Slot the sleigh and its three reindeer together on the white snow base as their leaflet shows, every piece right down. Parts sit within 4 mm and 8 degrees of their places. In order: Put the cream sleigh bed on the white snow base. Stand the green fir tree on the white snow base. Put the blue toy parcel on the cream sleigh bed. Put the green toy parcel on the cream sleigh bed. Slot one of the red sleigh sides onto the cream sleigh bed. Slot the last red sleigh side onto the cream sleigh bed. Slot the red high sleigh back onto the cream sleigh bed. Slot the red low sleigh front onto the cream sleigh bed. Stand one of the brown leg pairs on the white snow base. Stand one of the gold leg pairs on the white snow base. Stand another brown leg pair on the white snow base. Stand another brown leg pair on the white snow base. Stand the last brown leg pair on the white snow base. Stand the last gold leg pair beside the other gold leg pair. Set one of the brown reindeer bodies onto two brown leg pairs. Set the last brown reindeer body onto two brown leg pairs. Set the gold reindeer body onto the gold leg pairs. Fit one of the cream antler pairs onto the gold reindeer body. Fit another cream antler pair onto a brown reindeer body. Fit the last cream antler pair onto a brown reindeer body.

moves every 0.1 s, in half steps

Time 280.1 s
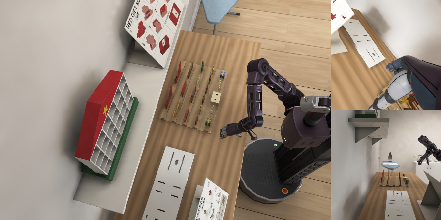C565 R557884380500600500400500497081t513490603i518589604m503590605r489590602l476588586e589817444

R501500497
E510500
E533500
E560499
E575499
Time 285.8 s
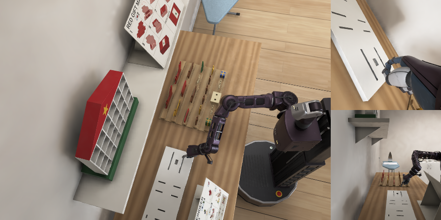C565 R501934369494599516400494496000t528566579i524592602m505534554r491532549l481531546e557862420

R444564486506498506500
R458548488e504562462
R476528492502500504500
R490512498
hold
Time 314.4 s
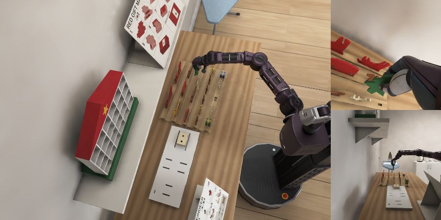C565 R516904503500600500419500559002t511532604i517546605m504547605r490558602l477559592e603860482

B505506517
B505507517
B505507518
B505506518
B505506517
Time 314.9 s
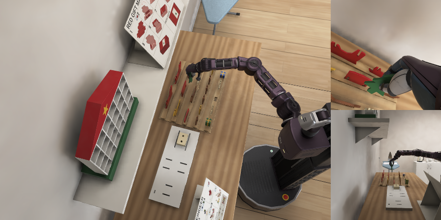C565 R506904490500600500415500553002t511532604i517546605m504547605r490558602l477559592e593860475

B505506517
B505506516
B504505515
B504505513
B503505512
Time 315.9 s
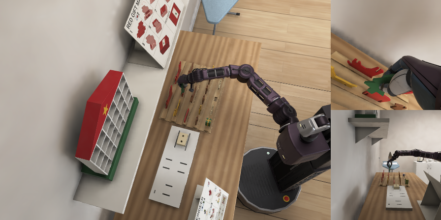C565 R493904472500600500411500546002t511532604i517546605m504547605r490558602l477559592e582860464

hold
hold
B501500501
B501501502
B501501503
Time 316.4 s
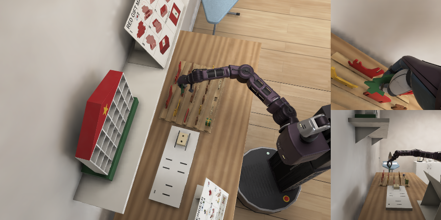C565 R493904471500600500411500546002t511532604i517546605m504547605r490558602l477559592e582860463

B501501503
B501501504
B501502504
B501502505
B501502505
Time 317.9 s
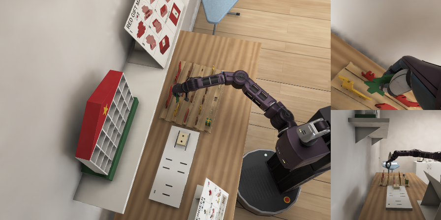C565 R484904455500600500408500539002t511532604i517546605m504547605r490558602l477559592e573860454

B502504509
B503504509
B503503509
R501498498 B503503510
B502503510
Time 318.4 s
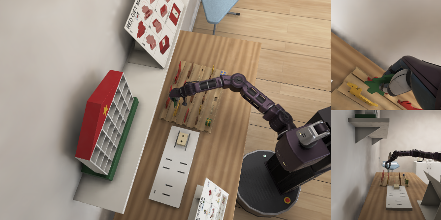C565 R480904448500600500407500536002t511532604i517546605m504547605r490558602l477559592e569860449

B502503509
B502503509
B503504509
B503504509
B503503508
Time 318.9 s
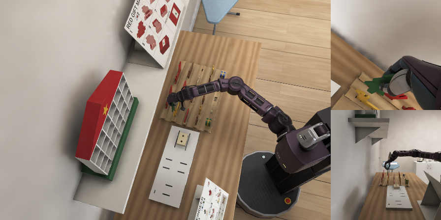C565 R477904440500600500406500533002t511532604i517546605m504547605r490558602l477559592e566860444

B502503508
B502503508
B502503508
B502502507
B502502507
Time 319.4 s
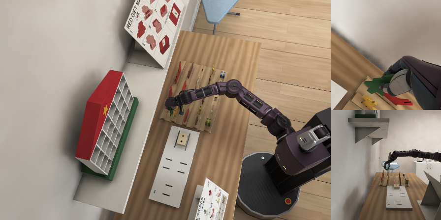C565 R474904433500600500405500530001t511532604i517546605m504547605r490558602l477559592e563860440

B502502506
B502502506
B501502505
B501502505
B501502504
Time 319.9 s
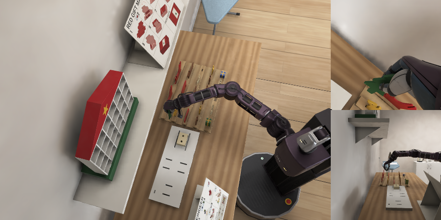C565 R472904428500600500404500528001t511532604i517546605m504547605r490558602l477559592e561860437

B501502504
B501501503
B501501503
hold
B501500501
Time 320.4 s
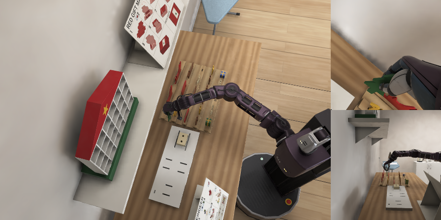C565 R471904425500600500404500527001t511532604i517546605m504547605r490558602l477559592e560860435

hold
B500500501
B500501503
B501502505
B502503507
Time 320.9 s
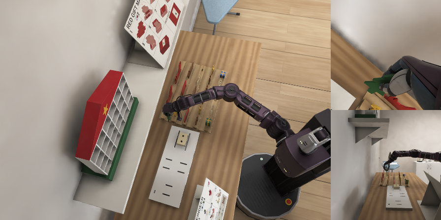C565 R470904424500600500404500527001t511532604i517546605m504547605r490558602l477559592e559860434

B503504510
B504505512
B504505514
B504505515
B504506517
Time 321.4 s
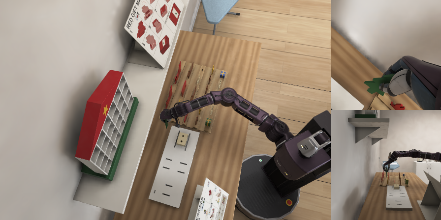C565 R467904412500600500402500522001t511532604i517546605m504547605r490558602l477559592e555860427

B505506517
B505506517
B505506517
B505507517
B504506516
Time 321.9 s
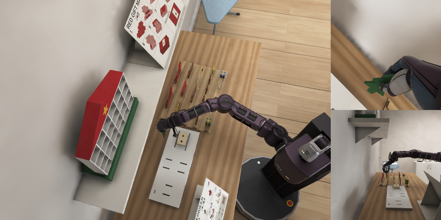C565 R462904397500600500401500516001t511532604i517546605m504547605r490558602l477559592e549860416

B504505514
B504504513
B503504511
B502503508
B502502506
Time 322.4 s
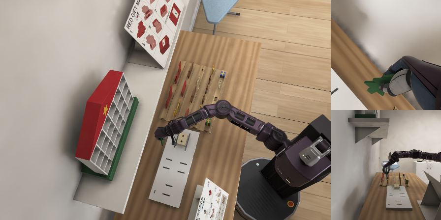C565 R460904385500600500401500512001t511532604i517546605m504547605r490558602l477559592e546860409

hold
B501502505
B504507517
B510514535
B514519549
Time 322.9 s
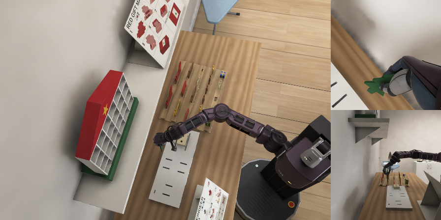C565 R458904373500600500400500506001t511532604i517546605m504547605r490558602l477559592e543860400

B515520554
B513518549
B509512534
B505504516
B505492502
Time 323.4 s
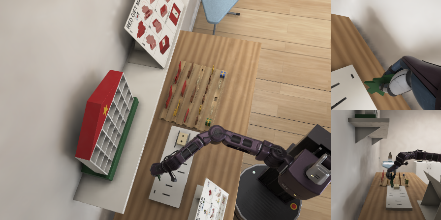C565 R456904333500600501400500492001t511532604i517546605m504547605r490558602l477559592e535860375

B510481498
B514475499
B512479500
hold
hold
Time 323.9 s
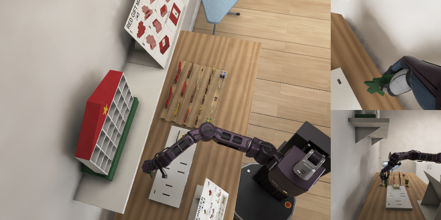C565 R444906338501600500400501492001t511533604i517546605m504547605r490558602l477559592e525860378

hold
hold
hold
hold
hold
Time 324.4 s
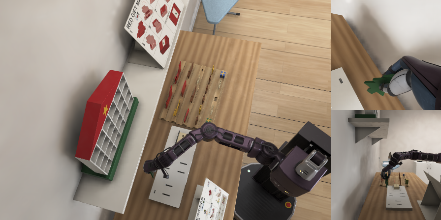C565 R446904338500600500400500492001t511533604i517546605m504547605r490558602l477559592e526860378

hold
hold
hold
hold
E489500
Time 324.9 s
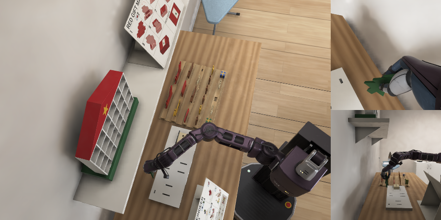C565 R446904338500600500400500492001t511533604i517546605m504547605r490558602l477559592e526860378

E466499
E434498
E401497
E372496
E354495
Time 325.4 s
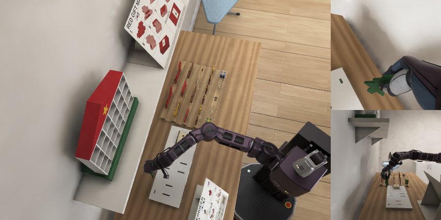C565 R446904338500600500400500492001t511533604i517546605m504547605r490558602l477559592e526860378

E345495
E348495
E361496
E385497
E418498
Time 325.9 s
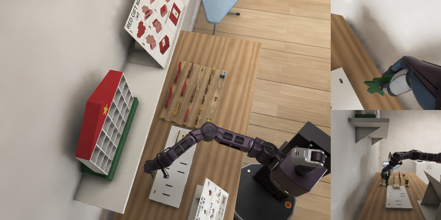C565 R446904338500600500400500492001t511533604i517546605m504547605r490558602l477559592e526860378

hold
hold
hold
hold
hold
hold
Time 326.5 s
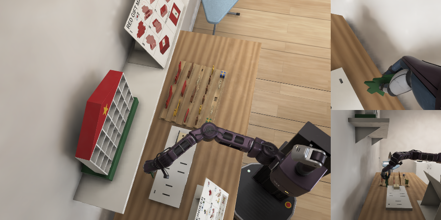C565 R446904338500600500400500492001t511533604i517546605m504547605r490558602l477559592e526860378

hold
R502512483500508500500
R501528465500516500500
R500548443500526500500
R500560429500534500500
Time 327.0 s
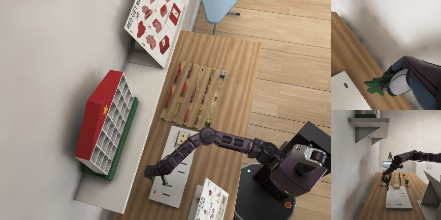C565 R446911330500600500400500506001t511533604i517546605m504547605r490558602l477559592e524861372

R501568424500538500500
R501568428501536502500
R501562449501524502500
R502550471500514500500
R503528489500506500500
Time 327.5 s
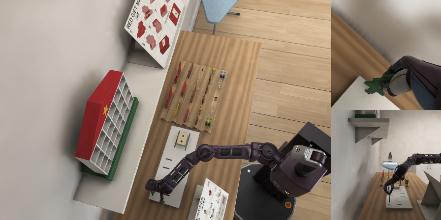C565 R445927317501600500404501528001t511533604i517546605m504547605r490558602l477559592e520867353

hold
hold
hold
hold
R505506504499506507500
R506514506498512513500
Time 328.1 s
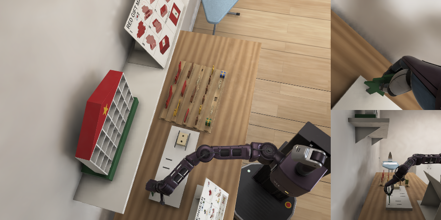C565 R446928317499600500404499529001t511533604i517546605m504547605r490558602l477559592e520868352

R506514506499510510500
hold
hold
hold
hold
R502498499501502502500
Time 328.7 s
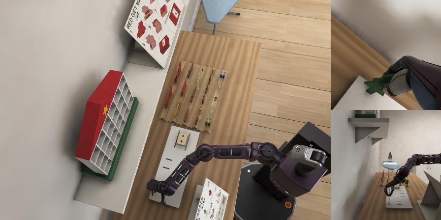C565 R446930317495600500406495534001t511533604i517546605m504547605r490558602l477559592e520869353

R502500499
R504502500
R504502500
R503504501e498496497
R503506501
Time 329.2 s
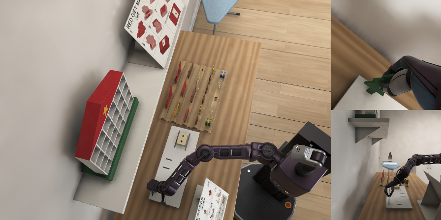C565 R446931317494600500406494534001t511533604i517546605m504547605r490558602l477559592e520869353

R503506501
R503506501
R502506499
R503506498
R504506500
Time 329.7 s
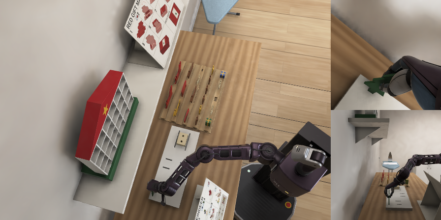C565 R446933317494600500406494535001t511533604i517546605m504547605r490558602l477559592e520869352

R503504501
hold
hold
hold
hold
Rt498494500i500507500m500507500
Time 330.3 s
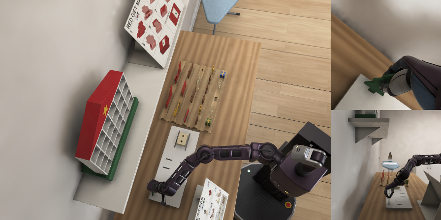C565 R446933317494600500406494534002t511533604i517546605m504547605r490558602l477559592e520870352

Rt497485499i499508500m501508499
Rt498483498i498508500m501508499
Rt499488499i499509500m500508500
Rt500499501i501504500m499504501
Rt500504501m499501501
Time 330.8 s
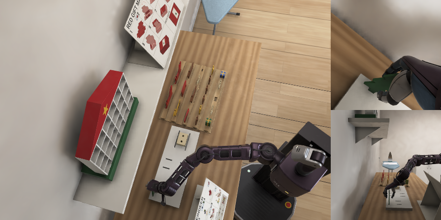C565 R446934317494600500406494534028t509518604i516558605m504559605r490558602l477559592e520870352

Rt500505501i502499500m499498501
hold
hold
Rt500501500
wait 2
R504486500t504488500i500512500m500512500r500511500l500512500
R504472500t504486500i500513500m500514500l501511500
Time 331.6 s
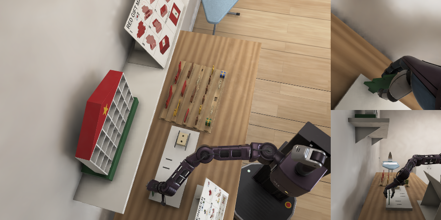C565 R446933317494600500406494534026t510520604i518559605m503559605r490560603l477562592e520870352

R503456501i500511500m500511500r500511500
R503444501t501495500l500504500
R508426502502498499500
R517418506503492498500
R540446519510478497500
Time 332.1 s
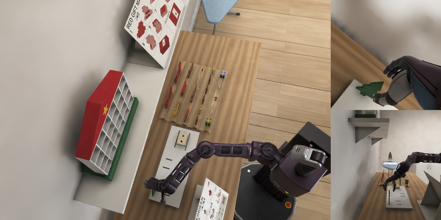C565 R447918318495600501406494532049t513509604i518570605m503570605r490571603l477572592e521863357

R564482529517466493500e512482576
R565504530517466493500e513492568
R551508522513474495500e512498551
R527508512508486498500e509500529
hold
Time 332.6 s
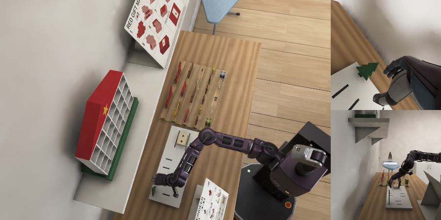C565 R459917324496599512401495509049t513509604i518570605m503570605r490571603l477572592e524860372

R504500500
hold
hold
hold
B500500498
B499500497
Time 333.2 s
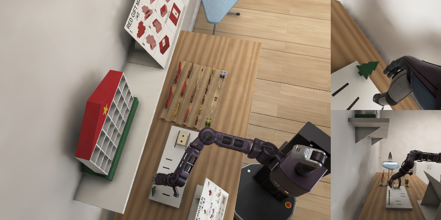C565 R459917325497599512400496509049t513509604i518570605m503570605r490571603l477572592e524860372

B499499495
B499499493
B499499491
B499499490
B498499489
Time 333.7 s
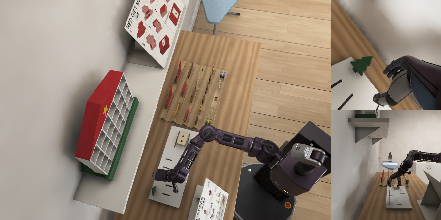C565 R459917331497599512401496512049t513509604i518570605m503570605r490571603l477572592e525860376

R502498499 B498499488
B498498486
B498498485
B497498484
B497498483
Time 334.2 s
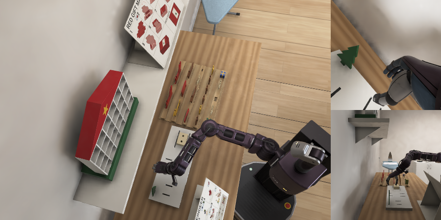C565 R460917342498599512402496517049t513509604i518570605m503570605r490571603l477572592e528860383

B497498483
B498498483
B498498482
B497498482
B497498482
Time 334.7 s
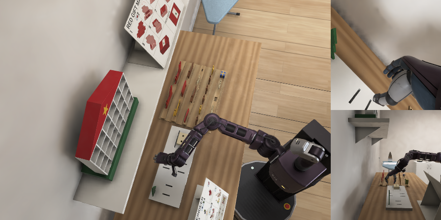C565 R461917355499599512403496524049t513509604i518570605m503570605r490571603l477572592e531860392

B497498482
B497498482
B497498483
B498498484
B498498485
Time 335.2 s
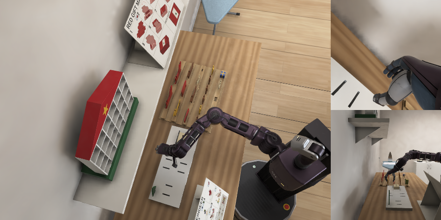C565 R463917368499599512405496530049t513509604i518570605m503570605r490571603l477572592e536860400

B498499486
B498499487
B498499489
B498499490
B499499492
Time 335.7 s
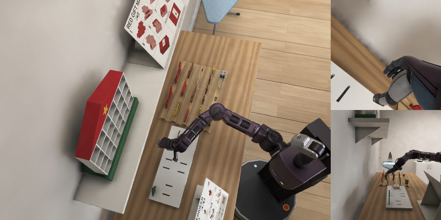C565 R465917377500599512406496534049t513509604i518570605m503570605r490571603l477572592e539860406

B499499493
B499499495
B500499496
hold
B500500499
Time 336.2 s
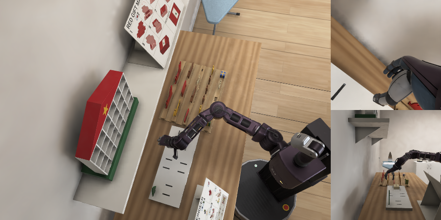C565 R465917380500599512406496535049t513509604i518570605m503570605r490571603l477572592e540860408

B499500498
B499500495
B499499491
B498499489
B498498487
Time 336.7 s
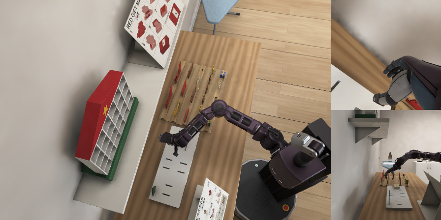C565 R467917385500599512407496538049t513509604i518570605m503570605r490571603l477572592e542860411

B498498486
B498498484
B497498483
B497498483
B497498483
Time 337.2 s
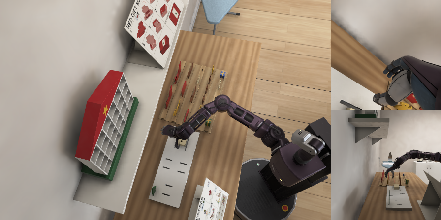C565 R471917397501599512410496543049t513509604i518570605m503570605r490571603l477572592e547860418

B498498483
B498499484
B498499485
B498499487
B498498489
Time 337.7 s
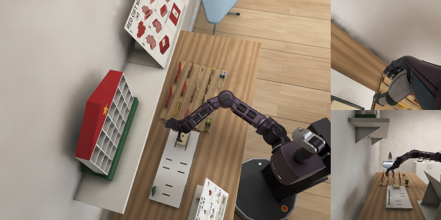C565 R475917407502599512412496548049t513509604i518570605m503570605r490571603l477572592e552860424

B498499491
B499499494
B500500496
B500499497
B498499490
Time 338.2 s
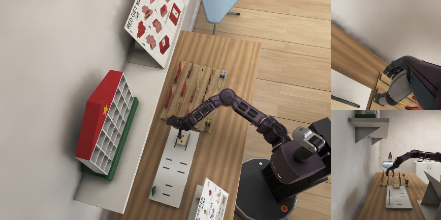C565 R476917411502599512413496550049t513509604i518570605m503570605r490571603l477572592e554860427

B496497477
B494496461
B492494449
B490494439
B489493430
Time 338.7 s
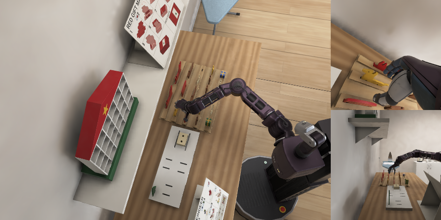C565 R493917443504599512423496564049t513509604i518570605m503570605r490571603l477572592e570860442

B489492426
B488491423
B488492425
B488493427
B490493434
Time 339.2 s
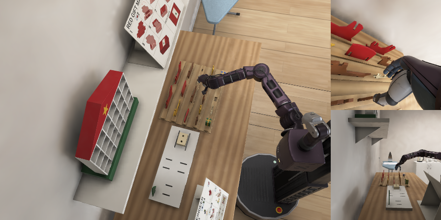C565 R530917485507599510443496582049t513509604i518570605m503570605r490571603l477572592e604860464

B491494443
B493495456
B495497468
B498498483
B503499494
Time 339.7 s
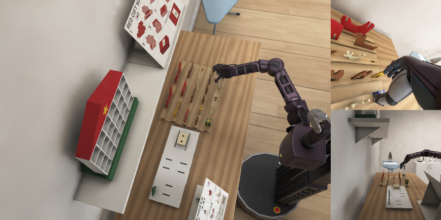C565 R550916501508599509454496589049t513509604i518570605m503570605r490571603l477572592e624860472

B514500500
B525500501
B528500500
B518500500
hold
